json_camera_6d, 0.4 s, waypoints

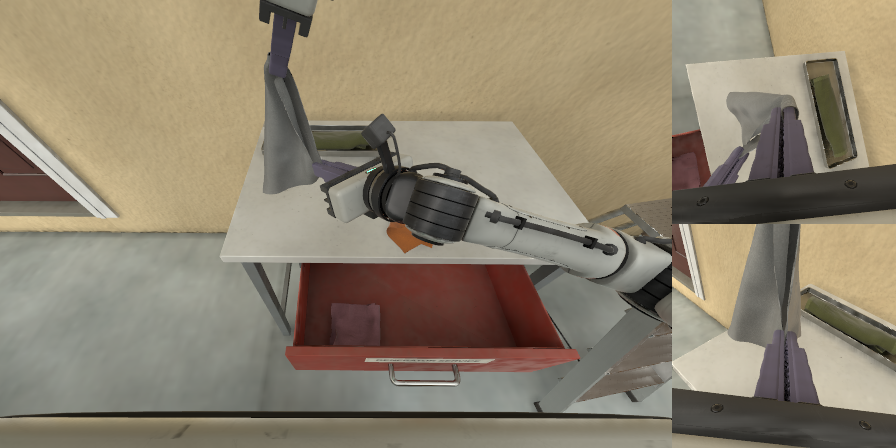R -26 -102 475, -52 -34 78, 82 -46 35, 2. L -82 -230 368, -32 15 94, 9 -98 19, 2. Base. Head 0 52. Camera 1328, 0 -62 -79
{"right": {"position": [-0.026, -0.102, 0.475], "rotation": [-0.240, -0.824, -0.514, 0.818, -0.457, 0.350], "gripper": 0.002}, "left": {"position": [-0.082, -0.230, 0.368], "rotation": [-0.945, -0.140, -0.296, 0.085, -0.978, 0.190], "gripper": 0.002}, "base": [0.000, 0.000, 0.000], "head": [0.002, 0.907]}

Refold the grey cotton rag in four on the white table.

{"right": {"position": [0.005, -0.104, 0.461], "rotation": [-0.329, -0.826, -0.458, 0.778, -0.512, 0.364], "gripper": 0.000}, "left": {"position": [-0.081, -0.230, 0.368], "rotation": [-0.945, -0.139, -0.297, 0.084, -0.978, 0.189], "gripper": 0.001}, "base": [0.000, 0.000, 0.000], "head": [0.002, 0.908]}
